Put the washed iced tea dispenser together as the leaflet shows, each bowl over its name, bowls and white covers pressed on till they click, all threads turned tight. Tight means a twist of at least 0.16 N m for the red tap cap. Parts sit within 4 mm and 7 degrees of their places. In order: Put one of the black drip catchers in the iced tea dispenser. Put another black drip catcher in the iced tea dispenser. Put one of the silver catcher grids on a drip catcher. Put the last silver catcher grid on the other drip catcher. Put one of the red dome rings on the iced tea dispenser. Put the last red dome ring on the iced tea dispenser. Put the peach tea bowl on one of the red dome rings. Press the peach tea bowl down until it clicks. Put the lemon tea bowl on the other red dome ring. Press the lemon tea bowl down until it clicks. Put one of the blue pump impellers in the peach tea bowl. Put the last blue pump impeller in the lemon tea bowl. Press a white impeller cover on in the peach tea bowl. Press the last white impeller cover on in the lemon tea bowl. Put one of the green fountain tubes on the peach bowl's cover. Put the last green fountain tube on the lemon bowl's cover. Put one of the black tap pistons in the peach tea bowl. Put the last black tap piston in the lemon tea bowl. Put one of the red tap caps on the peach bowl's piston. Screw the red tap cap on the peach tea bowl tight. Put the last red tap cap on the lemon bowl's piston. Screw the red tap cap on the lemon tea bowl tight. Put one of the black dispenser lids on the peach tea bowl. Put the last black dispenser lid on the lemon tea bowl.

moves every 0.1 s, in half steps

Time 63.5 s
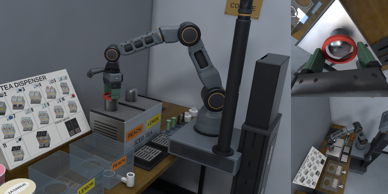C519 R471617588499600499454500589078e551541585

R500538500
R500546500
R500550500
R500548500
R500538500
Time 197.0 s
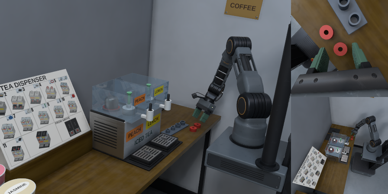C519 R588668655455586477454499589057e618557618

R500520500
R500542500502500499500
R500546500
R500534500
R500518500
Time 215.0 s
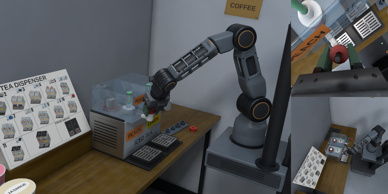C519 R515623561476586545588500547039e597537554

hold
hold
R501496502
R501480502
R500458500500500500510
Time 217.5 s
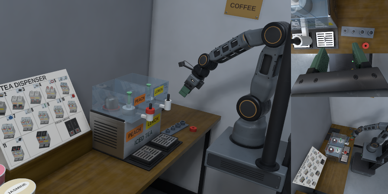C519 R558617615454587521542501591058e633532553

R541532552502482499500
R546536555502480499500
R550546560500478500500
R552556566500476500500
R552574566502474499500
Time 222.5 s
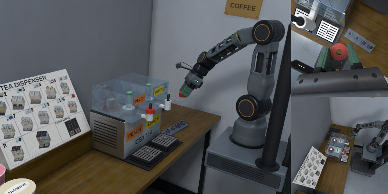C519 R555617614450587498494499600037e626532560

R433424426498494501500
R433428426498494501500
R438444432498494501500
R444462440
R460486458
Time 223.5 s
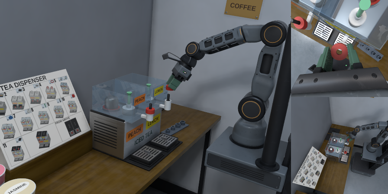C519 R538604594450586495490500600037e632532557

R496518501502500499500
R493534501
R493536501
R497530500
R502534499
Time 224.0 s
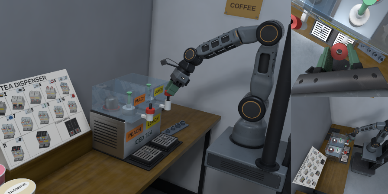C519 R537612594450587495490499599037e628532559

R500542500
R500536500
R500524500499502498500
R500512500500514500500
R500504500500530500500
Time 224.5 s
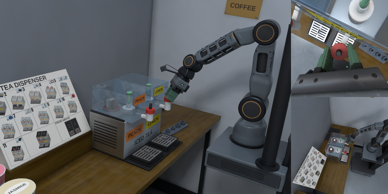C519 R537618594450587499497500600037e625532561

R500502500500542500500
R500502500500550500500
R500502500500554500500
R500502500500556500500
R500502500500548500500
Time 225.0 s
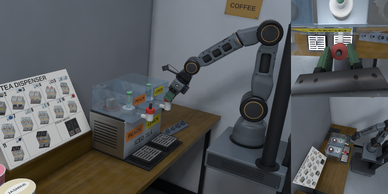C519 R537618594455587522542499591037e628532560

R500502500500534500500
R500502500499520498500
hold
hold
hold
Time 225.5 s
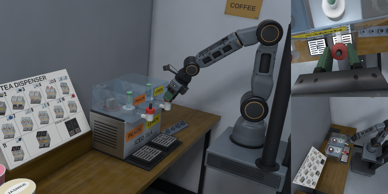C519 R537618594458587527553499585037e627532560

R500502500500502500510
R500502500500502500505
R500502500500500500500
hold
hold
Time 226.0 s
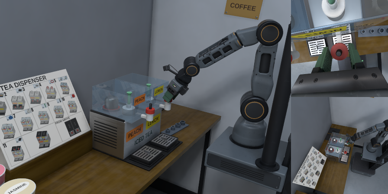C519 R537619594459587527554499584042e627532560

hold
R503502497
R510508494
R516512494
R517512499
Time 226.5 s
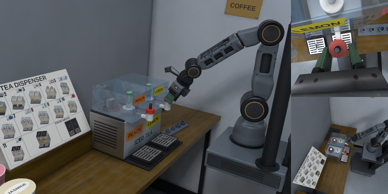C519 R539620593458587527554499584042e628532560

R505508506
R487506516500500500500
R474504525
R468504527
R471502519
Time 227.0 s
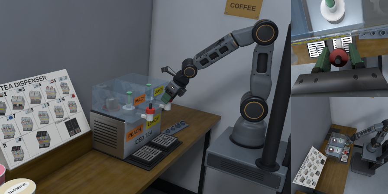C519 R534621597458587527553500585043e623532561

R478502502
R494500487
R515500477
R529500476
R532500473
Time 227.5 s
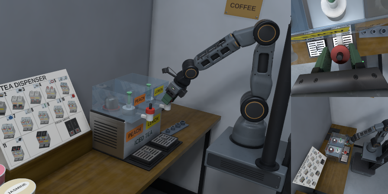C519 R536621594458587527554499584043e624532561

R527500483
R522498498
R505500512
R485500523
R471502527
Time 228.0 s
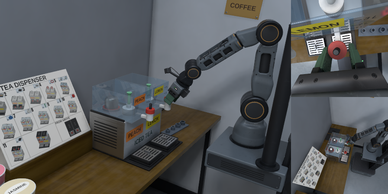C519 R538621595458587527553500585043e627532560

R466502528
R472502516
R479500500
R494500487
R515500480
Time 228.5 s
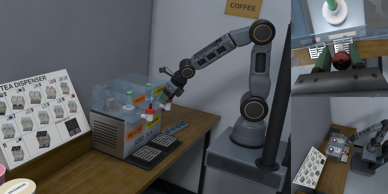C519 R533622596458587527554499584043e621532562

R531500474
R534500472
R527500483
R520500499
R505500512
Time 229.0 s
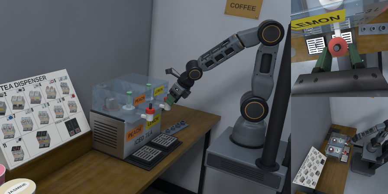C519 R540622593458587527554499584042e628532560

R485500520
R469500526
R466500528
R471500519
R480500501
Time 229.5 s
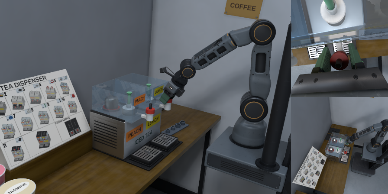C519 R533622597458587527553500585042e621532562

R496500485
R515500477
R528500474
R532500473
R527500483
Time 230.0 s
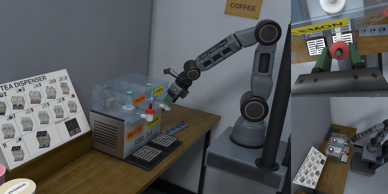C519 R538622593458587528554499584043e626532561

R520500499
R505500512
R485500520
R472502526
R466502528
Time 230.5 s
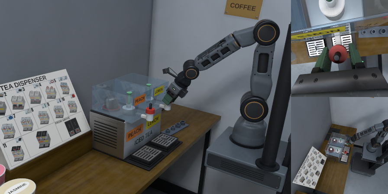C519 R537622595458587527553500585043e625532561

R474502522
R487500513
R499500508
R502500506
hold
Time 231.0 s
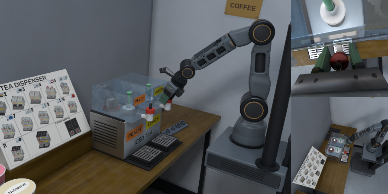C519 R533622598458587527554500584043e621532562

hold
R496500495
R494500487
R506500479
R523500478
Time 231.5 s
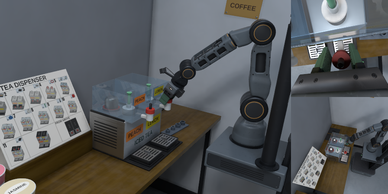C519 R533622596458587527554499584043e621532562

R532500473
R531500474
R525500489
R514500507
R494500518
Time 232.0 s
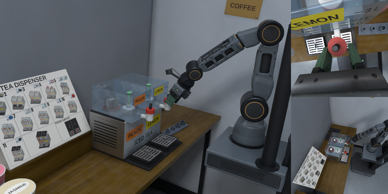C519 R540622593458587527554500584043e628532560

R477502522
R468502527
R468502524
R475502511
R486500493
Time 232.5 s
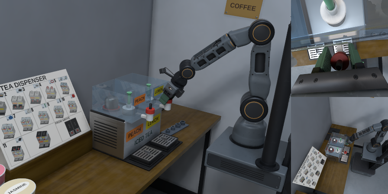C519 R533623597458587527554500584042e620532562

R506500479
R522498476
R531498474
R531498474
R525498489
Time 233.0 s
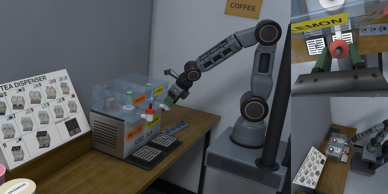C519 R539623593458587527554499584042e626532560

R515498506
R494500518
R477502522
R468502527
R468502524
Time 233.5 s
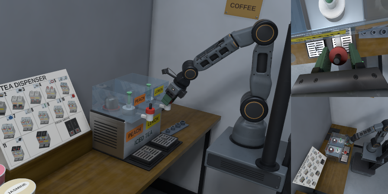C519 R535623596458587527553500585043e623532561

R475502511
R486500493
R505500481
R522500476
R532500473
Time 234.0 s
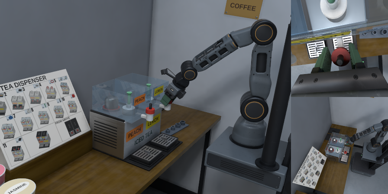C519 R535623595458587527554499584043e622532562

R532500473500496500500
R520500486499482498500
R504498502499466498500
R492500509500458500500
R485500510498454501500
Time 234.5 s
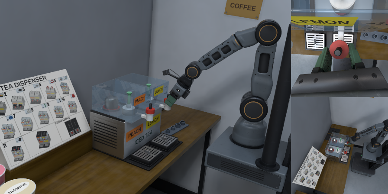C519 R538623593454587518535499594042e626532560

R487500506500460500500
R491498505500470500500
R496498501500482500490
hold
hold
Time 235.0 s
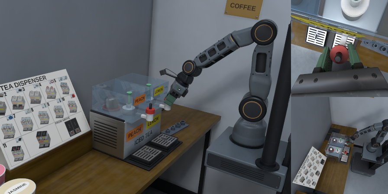C519 R536623594451587506513500599038e623532562

R500500500
hold
R500500500500500500492
R500500500500506500500
R500500500500516500500
